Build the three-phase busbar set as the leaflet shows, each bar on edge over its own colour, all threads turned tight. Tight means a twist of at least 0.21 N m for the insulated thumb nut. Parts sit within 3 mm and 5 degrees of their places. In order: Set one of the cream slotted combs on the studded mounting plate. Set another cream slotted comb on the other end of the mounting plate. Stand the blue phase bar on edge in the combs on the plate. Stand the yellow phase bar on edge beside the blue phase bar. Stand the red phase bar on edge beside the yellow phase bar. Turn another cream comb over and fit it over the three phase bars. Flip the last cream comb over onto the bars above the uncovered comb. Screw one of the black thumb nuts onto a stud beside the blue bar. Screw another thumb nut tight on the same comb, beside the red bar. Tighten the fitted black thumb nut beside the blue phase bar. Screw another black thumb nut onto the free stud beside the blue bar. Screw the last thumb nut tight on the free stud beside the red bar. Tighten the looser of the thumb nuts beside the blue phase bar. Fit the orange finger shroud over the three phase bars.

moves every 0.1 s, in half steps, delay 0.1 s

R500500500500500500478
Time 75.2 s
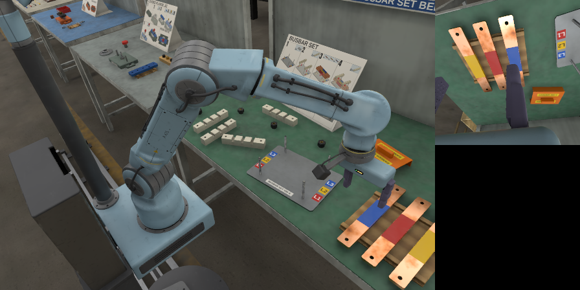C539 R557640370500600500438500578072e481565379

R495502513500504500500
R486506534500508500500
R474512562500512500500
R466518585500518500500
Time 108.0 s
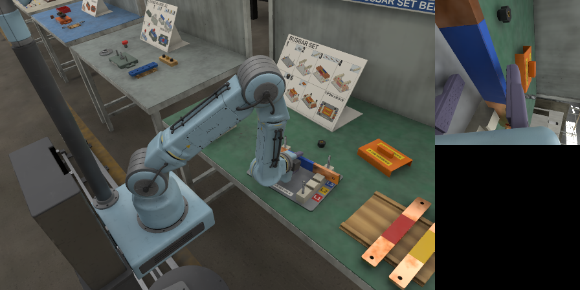C539 R548687452566540563528408528052e508584414

R501448488486500509500e432432517
R514432491487500501500
R543442481477502495500
R570466465463502490500
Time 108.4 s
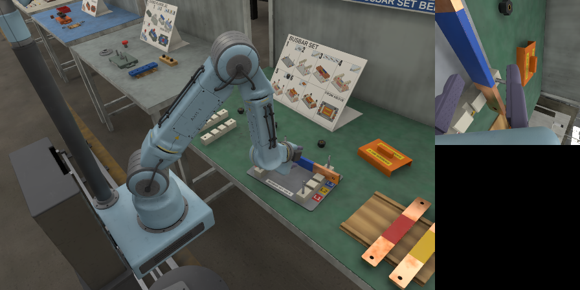C539 R550676449564550558532414539052e495571416

R589484453452500487500
R593494443447500488500
R594500437443496489500
R593506433442492493500e522524532
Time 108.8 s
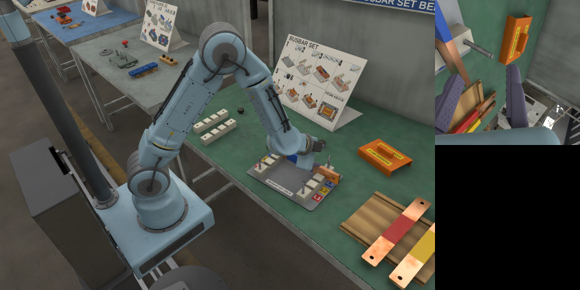C539 R569672438570561538524430567052e494571421

R586510427444490495500
R583516423443488499500
R578522419444484504500
R570524419447482508500
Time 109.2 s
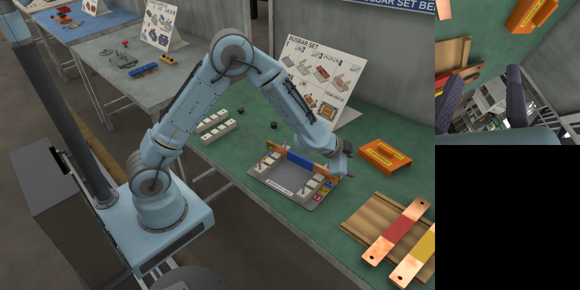C539 R585674425570569519517459590052e499576424

R549520437461486508500
R531514456474490506500
R519512471480492506500
R519510470482492506500e515514407
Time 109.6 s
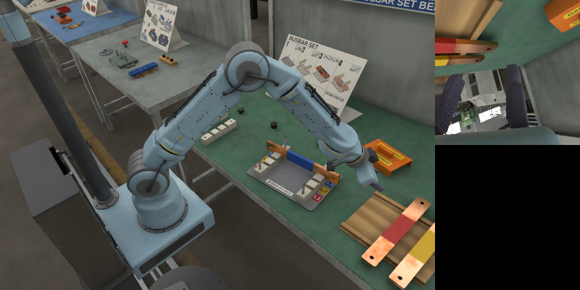C539 R597678412565576504507489599052e506582416

R521508470482492506500
R523506464482490506500
R521510462479488510500
R521514453477486513500
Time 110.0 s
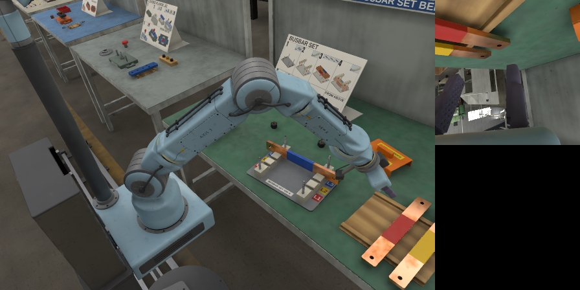C539 R602679405562579497501503600052e510586397

R522514448476484517500
R522514450476482517500
R521516445475478521500
R518518440476476525500
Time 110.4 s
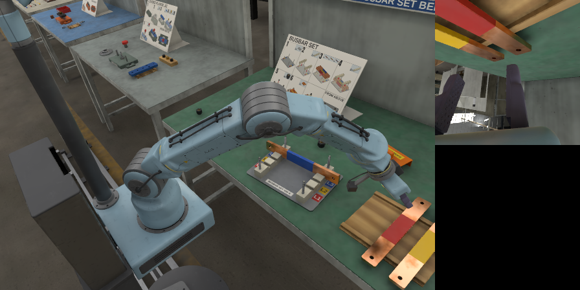C539 R607683393552585488486523596052e515597383

R514520438475476527500
R507522440479474530500
R501524443484472535500
R499524440485470538500
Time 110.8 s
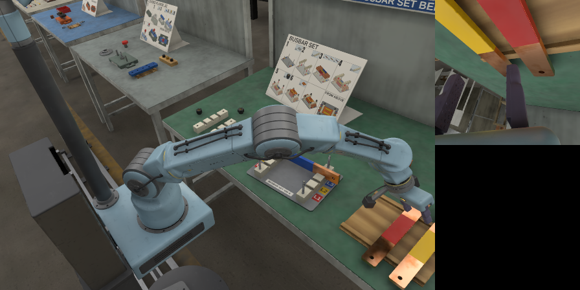C539 R610687382538591482466532588052e518605379

R499528451489474532500
R496532464494480527500
R497526479498488518500
R498512491
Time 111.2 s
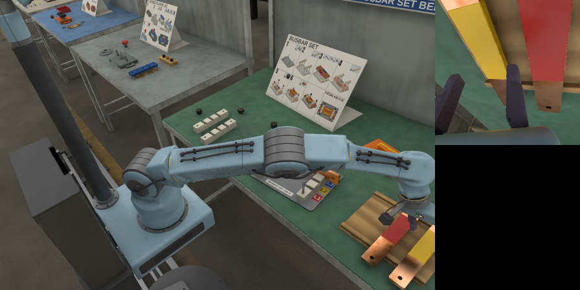C539 R609693371517596480442526577052e524620378

hold
hold
R502504498
R505520495498498500500
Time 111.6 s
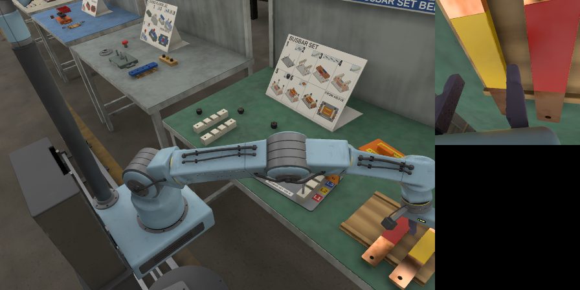C539 R609694370516597480440526576052e524620378

R509536490
R511542488498500500500
R509532490
R503518495
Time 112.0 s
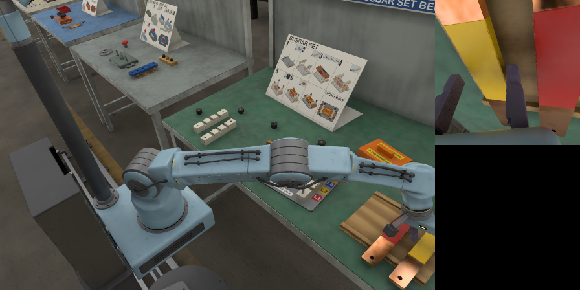C539 R611701368516596479440527575052e526627378

hold
hold
R500500500500500500460
R500500498500500500460
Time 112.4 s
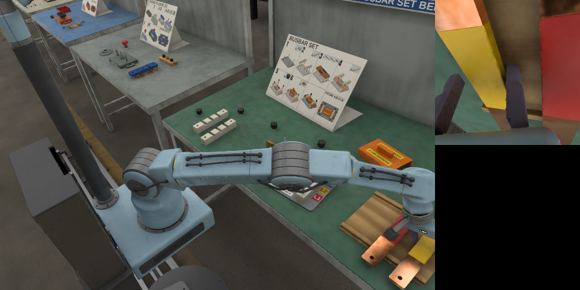C539 R612703368516596478440527575051e526628378

R500500500500500500460
R500500500500500500460
hold
hold
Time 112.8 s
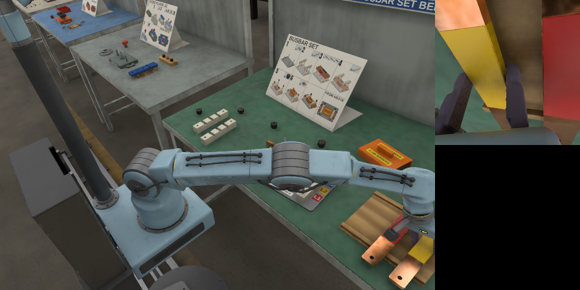C539 R612703367516596478440527575040e526628378

hold
hold
R500476502
R501450506
R507426522502502490500e486450499
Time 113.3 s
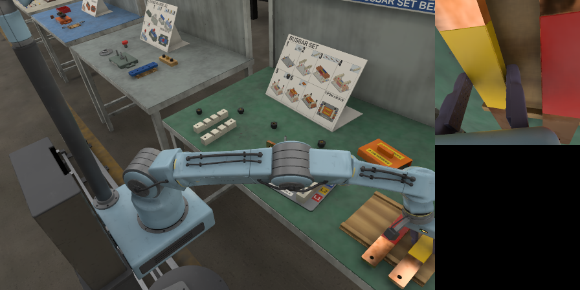C539 R612699368515597479440526576040e526626378

R512414548506504483500e482436500
R511424576512506476500
R510438599515508471500
R501448603521510472500
